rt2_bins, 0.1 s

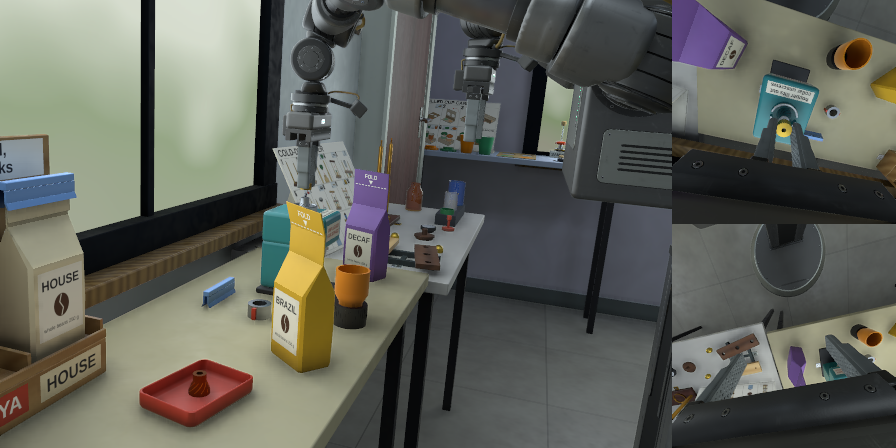R 299 -104 306, 0 0 -100, 0 100 0, 110. L 566 57 207, 0 0 -100, -2 100 0, 20. Base. Camera 190 1073 364, 29 -93 -21, -95 -31 7

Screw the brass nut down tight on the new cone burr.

0 128 128 128 128 128 128 0 128 128 126 128 128 128 255 128 128 128
